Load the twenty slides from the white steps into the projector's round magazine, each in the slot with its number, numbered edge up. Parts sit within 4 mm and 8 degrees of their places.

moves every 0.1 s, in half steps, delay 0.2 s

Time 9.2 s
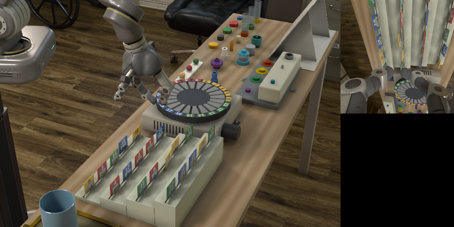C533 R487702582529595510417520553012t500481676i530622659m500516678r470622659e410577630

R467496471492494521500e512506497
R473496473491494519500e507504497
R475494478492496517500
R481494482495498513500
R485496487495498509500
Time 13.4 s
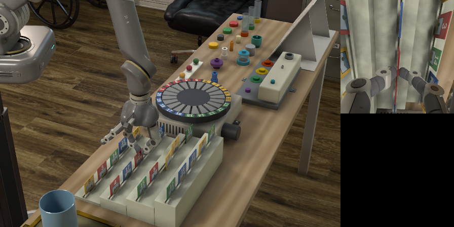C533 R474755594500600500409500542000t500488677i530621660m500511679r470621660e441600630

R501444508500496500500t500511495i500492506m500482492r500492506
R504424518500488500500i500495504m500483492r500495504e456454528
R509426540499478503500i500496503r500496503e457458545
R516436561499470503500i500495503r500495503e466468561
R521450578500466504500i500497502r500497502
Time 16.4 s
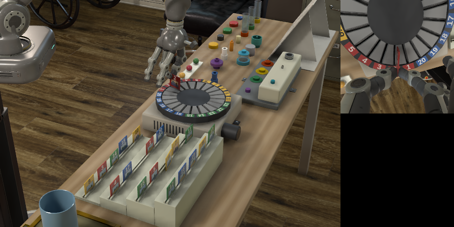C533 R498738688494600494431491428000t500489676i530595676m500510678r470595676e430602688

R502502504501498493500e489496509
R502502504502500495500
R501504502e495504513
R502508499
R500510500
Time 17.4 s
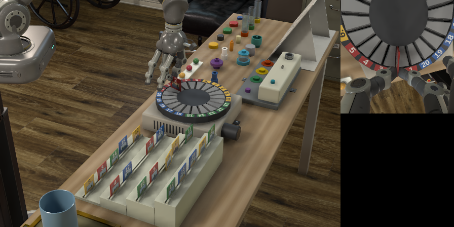C533 R499741689497600495431494427000t500489676i530595676m500510678r470595676e429604691

R500510500
R500510500
R500510500
hold
R499502498
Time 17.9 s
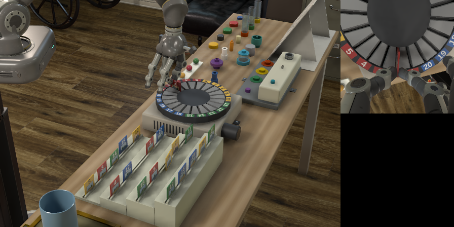C533 R499744689497600495431494427000t500489676i530595676m500510678r470595676e430606691

hold
hold
Rt500508497i500499500m500486494r500499500
Rt500503499m500494498
Rt500499500i500501500m500501500r500501500
Rt500498500i500501500m500502500r500501500
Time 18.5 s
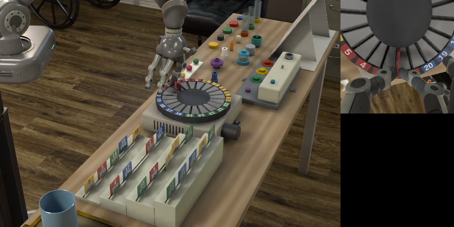C533 R498745689497600495431494427000t500489676i530595676m500510678r470595676e431606691

Rt500497500m500503500
hold
hold
Rt500498500i500513493r500513493
Rt500498500i500519489r500519489
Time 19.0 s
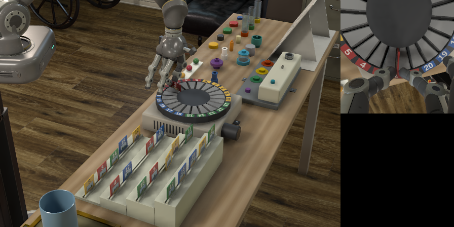C533 R498745689497600495431494427004t500486676i530596676m500513678r470596676e431606691

R500496500i500520488m500501500r500520488
R503490501i500517488r500517488
R500482500t500499500i500511491r500511491
R498478496t500497500i500507494m500502500r500507494
R489478479500504500500
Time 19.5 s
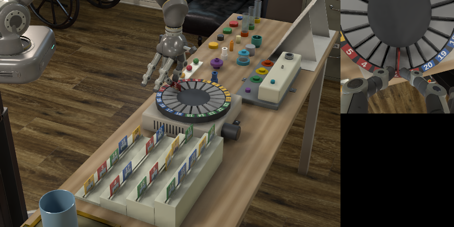C533 R499744689497600495431494427007t500484676i530619662m500514678r470619662e430606691

R477480458500508500500
R465488435501518497500i500501499m500501500r500501499
R457496416501528497500
R454502409500534500500
R454504409500534500500
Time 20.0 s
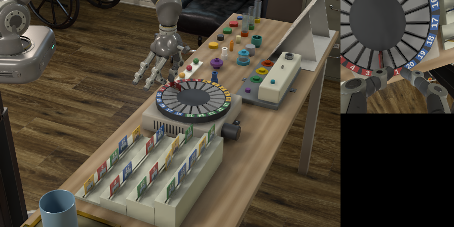C533 R493739677498600495424496435012t500481676i530624657m500516678r470624657e427599687

R452506410500534500500
R452508410500534500500
R454510409502534499500
R454512411502534499500
R452512410500534500500
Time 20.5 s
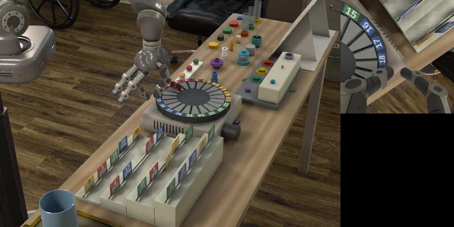C533 R479741652498600497407497463012t500481676i530624657m500516678r470624657e426593677

R452512410499534498500
R454514411499534498500
R454514411500532500500e516498441
R452516410500532500500
R453516412500534500500
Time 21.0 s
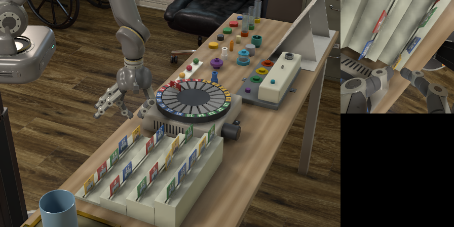C533 R466745627499600499400499496012t500481676i530624657m500516678r470625657e430591664

R453518412500534500500
R455520413499534498500
R456522414499532498500
R456522419502530499500
R464522433502522499500
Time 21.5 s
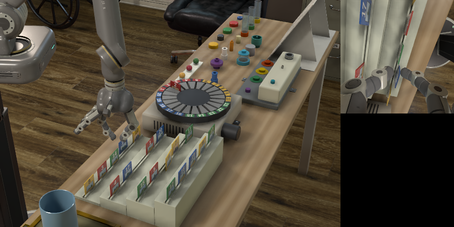C533 R453750602500600499404500528012t500481676i530624657m500516678r470625657e434592644

R473522448499514498500
R482520469497508499500
R492516486
R498508495
hold
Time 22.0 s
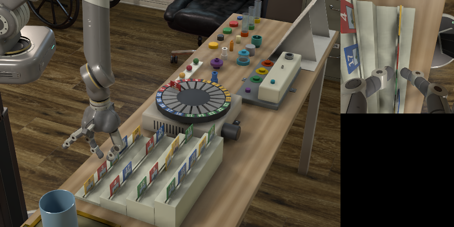C533 R446755588501600500410500543012t500481676i530624657m500516678r470625657e437596628

R500500500
hold
hold
R501508502
R502518504
R503522501501502502500
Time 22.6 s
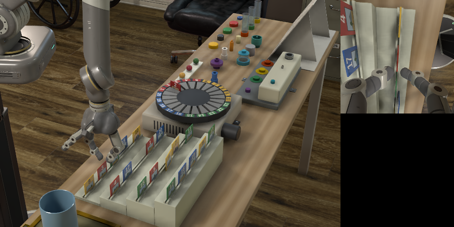C533 R445757587500600500410501543012t500481676i530624657m500516678r470625657e438597627

R500520500t500504500m500496500
R498514501t500505500m500495500
R500506500t500505500m500495500
Rt500505500m500495500
Rt500505500m500495500
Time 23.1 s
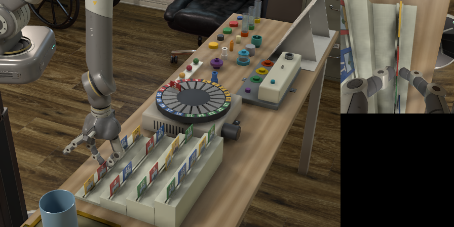C533 R446762588500600500410500544005t500484676i530624657m500513678r470625657e440601624

Rt500501499m500499499
Rt500504498i500498502m500493497r500498502
Rt500508496i500493506m500486493r500493506
R500488500t500511495i500493506m500482492r500493506
R500470500i500492506m500484492r500492506
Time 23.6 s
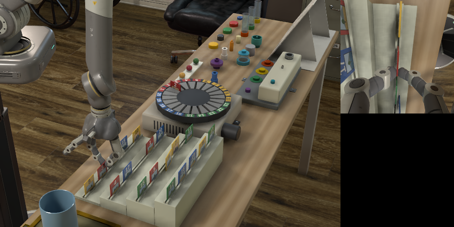C533 R446762587500600500410500544000t500487676i530624657m500510678r470624657e441601624

R502448504i500492506m500484492r500492506
R504432509500498500500i500492506r500492506
R518430531500490500500i500492505r500492505
R532436558501484502500i500492505r500492505
R541446574499480503500i500492505r500492505
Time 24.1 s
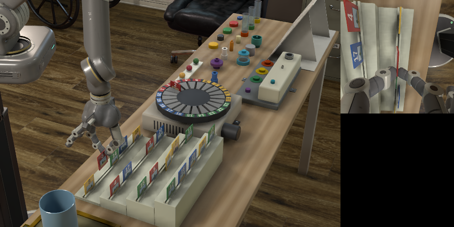C533 R447749589500600500409500542000t500488675i530612667m500509677r470612667e435594632

R547458582499478503500i500492505r500492505
R549466586501476502500i500492504r500492504
R549470586501476502500
R549476588501476502500i500496502r500496502
R550478589501476502500i500496502r500496502
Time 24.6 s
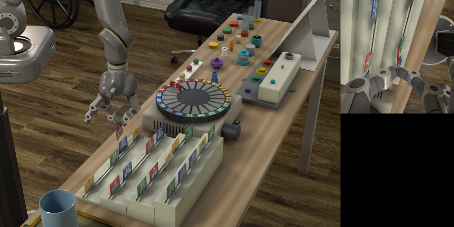C533 R457737608499600500403499525000t500488675i530601674m500509677r470601674e426586653

R550480589501478502500
R549484588501478502500
R549486588501476502500
R550486589501476502500
R550488589501478502500
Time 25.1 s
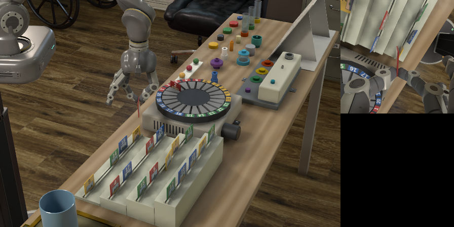C533 R472730635497600499400497501000t500488675i530595677m500509677r470595677e420585667

R549492588501478502500
R552494589501476502500
R552494589501476502500
R550496589501476502500e513522525
R548500590501476502500
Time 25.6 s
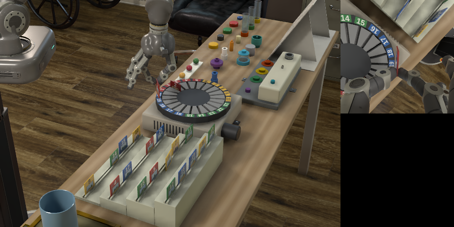C533 R487728660495600498403494478000t500488675i530595677m500509677r470595677e421590678

R549504588503478501500
R549508588502478499500
R545514578500482500500
R538522566500486500500
R526532543502492499500
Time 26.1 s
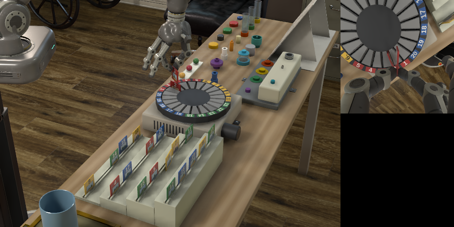C533 R500729685494600496410493457000t500488675i530595677m500509677r470595677e426598687

R511540521
R504534505
R500524500
hold
R499504498
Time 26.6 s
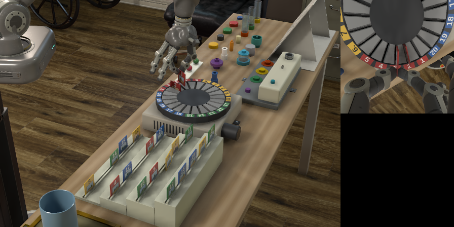C533 R505737693494600496412492453000t500488675i530595677m500509677r470595677e431608692

R499500498
hold
hold
R498502501
R498504501
R498508501499500498500
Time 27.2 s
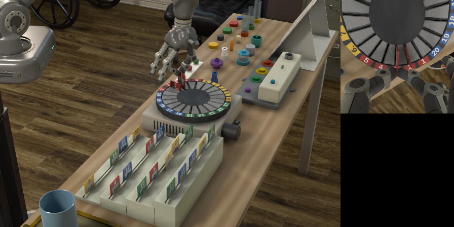C533 R505738693494600497412493453000t500488675i530595677m500509677r470595677e432608692

R500510500
R500510500
R500510500
R500510500
R500510500
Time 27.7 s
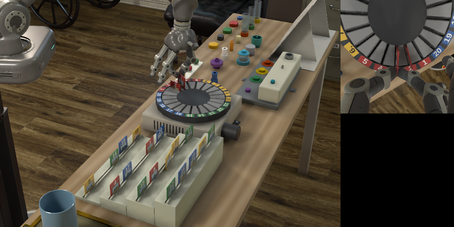C533 R505741694495600496412493453000t500488675i530595677m500509677r470595677e432609693

R500510500
R500512500
R501512497
R501510497
R500506500
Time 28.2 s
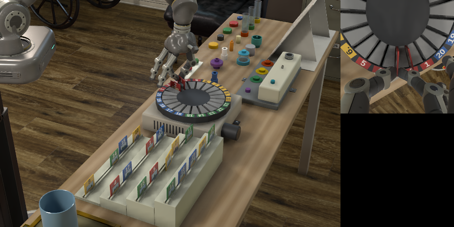C533 R505744694495600496412493453000t500488675i530595677m500509677r470595677e433611694

hold
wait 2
Rt500506498m500491496
Rt500501500m500499500
Rt500499500m500501500
Rt500497500m500502500
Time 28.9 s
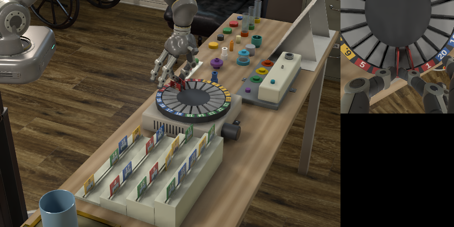C533 R505745694495600496412493453000t500488675i530595677m500509677r470595677e434612694

Rm500502499
hold
Ri500502499m500502500r500502499
Rt500499500i500516491r500516491
R500498500t500499500i500517491r500520488
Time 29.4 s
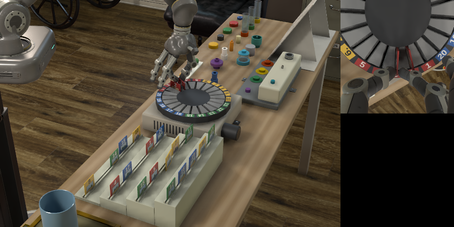C533 R505745694495600496412493453004t500485676i530595677m500512677r470595677e434612694

R500494500t500499500i500516490m500501500r500520488
R502486499t500499500i500516489r500514490
R499478498i500513490r500510492
R494476487t500497500i500509492m500503500r500505495
R487478464500502500500r500505496
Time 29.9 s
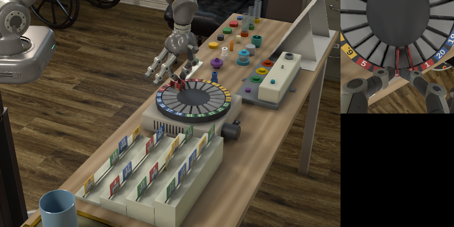C533 R505743694495600496412494453006t500484676i530618663m500514678r470619662e433611694

R480482439500508500500i500504496
R472488416500514500500i500505496r500505496
R467492405502518499500r500504496
R465496404502520499500i500505496
R466498402499522498500i500502498
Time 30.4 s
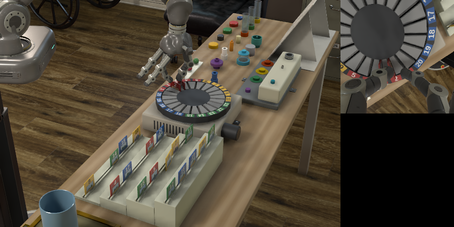C533 R500738678495600497409494460012t500481676i530622659m500516678r470622659e431604688

R466500402499522498500
R466500402500520500500e504480455
R465502400498520501500i500502498e508482453
R466504402500522500500e508486457
R465504404499522498500e508490457
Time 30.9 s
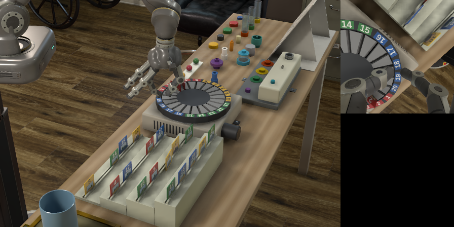C533 R491738654496600499403496477012t500481676i530623659m500516678r470624657e430596677

R465504404499520498500
R466504402500520500500
R466506402500522500500
R466508402499522498500
R465508404499520498500
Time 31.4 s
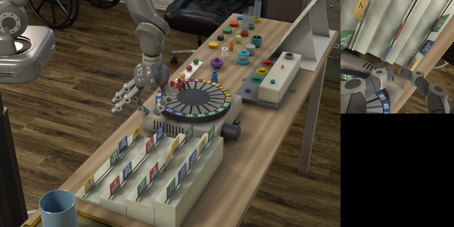C533 R480739624497600500400497500012t500481676i530623659m500516678r470624657e433593663

R465508404499522498500
R466508402499522498500
R466510402500520500500
R466510403500520500500
R466510403499522498500
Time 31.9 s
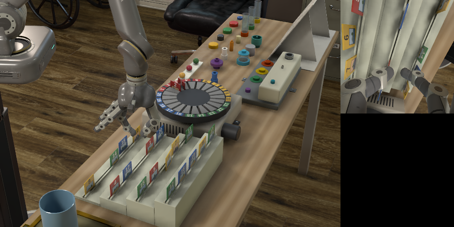C533 R470742596499600500402499521012t500481676i530623659m500516678r470624657e437594648

R465512406499522498500
R468514407499520498500
R470516417497516499500
R477518432497510499500
R482518453500506500500
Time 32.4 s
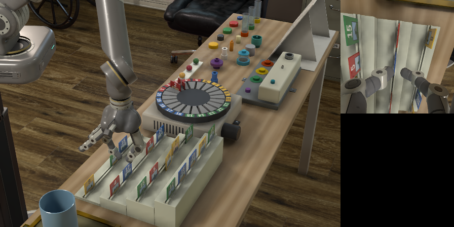C533 R461745570500600501408500539012t500481676i530623659m500516678r470624657e441600631

R491514474
R495512489
hold
hold
hold
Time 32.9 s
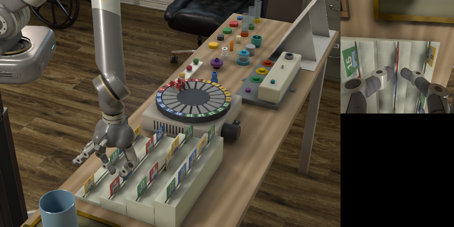C533 R458749560500600501410500543012t500481676i530623659m500516678r470624657e443604621

hold
R501508502
R501518502
R501522502
R500520500t500504500i500502498m500497500
R500512500m500496500
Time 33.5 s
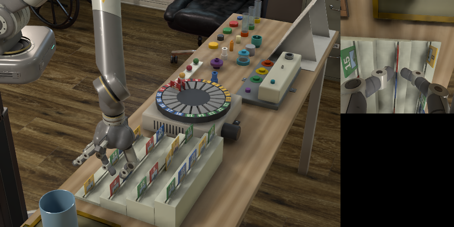C533 R458751561500600500410500543012t500481676i530623659m500516678r470624657e444606621

R500506500t500505500
Rt500505500m500496500
Rt500504500m500496500
Rt500504500m500496500
Rt500501500m500499500
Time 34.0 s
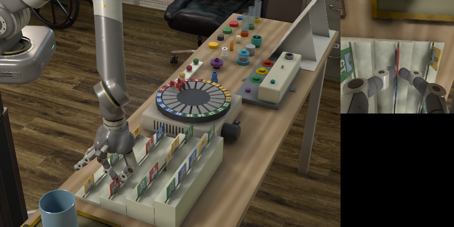C533 R458755561500600500410500543003t500486676i530622660m500513678r470624657e445608620

R500498500t500504498i500501499m500493497r500497502
R500486500t500508496i500497502m500487494r500493506
R500472500t500510495i500493505m500483492r500492506
R502450504i500492506r500492506
R505434511t500510496i500495504r500492506
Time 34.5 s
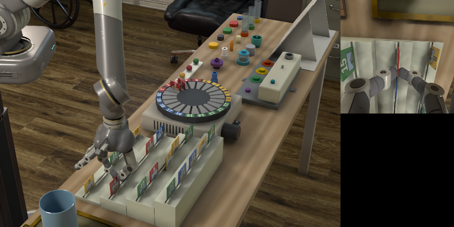C533 R458753561500600500410500543000t500489675i530618663m500510677r470620660e444607620

R513432536500496500500i500498501r500492505
R523442562500492500500r500492505
R532454578499490503500r500492505e473462562
R535464585500488504500i500502498r500493504e477470562
R537470589501488502500r500493504
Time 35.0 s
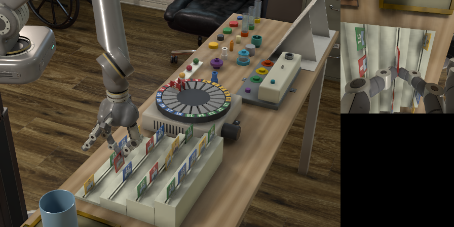C533 R462736571500600500408500539000t500489675i530605672m500510677r470608669e437596632

R538476591501488502500r500493504
R538480591501488502500
R538482592501486502500r500494503
R537484593501486502500
R538486592503488501500
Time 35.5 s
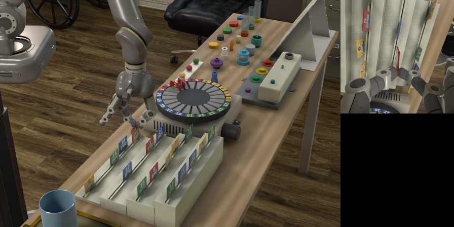C533 R472729596498600499404499528000t500489675i530602674m500510677r470598674e431589649

R538488592503488501500
R538490592501486502500
R538492592501486502500
R537492595501488502500
R539494594501488502500
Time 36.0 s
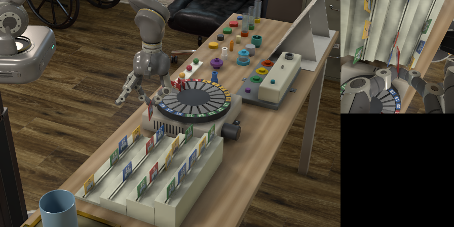C533 R482725619497600500402497517000t500489675i530602674m500510677r470595676e427588662

R538496592501486502500
R538500592503486501500
R536500593503488501500
R536500593500488500500
R538504592500488500500
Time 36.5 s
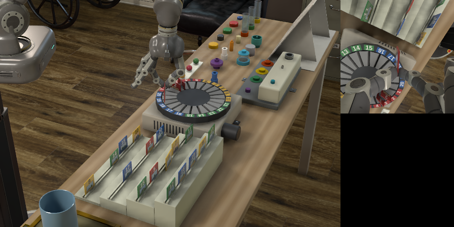C533 R494724648495600500400495503000t500489675i530602674m500510677r470595676e426591673

R539506594501486502500
R538510592501486502500
R538512592502488499500
R536516593502488499500
R535524585501488502500
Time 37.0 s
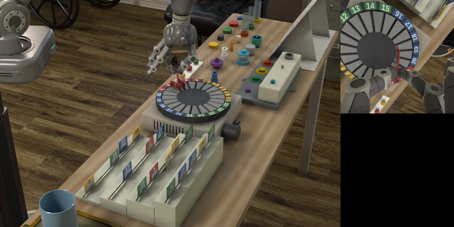C533 R504726675494600498401493491000t500489675i530602674m500510677r470595676e428598684

R532532578501490502500
R525538557502494499500
R514540537
R506532515
R501522502
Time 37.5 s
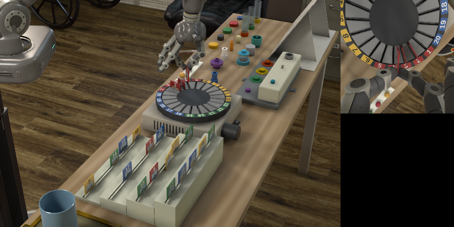C533 R512733694492600498402492482000t500489675i530602674m500510677r470595676e434610692

R499510498
R500502500
hold
hold
hold
R500502500498498501500
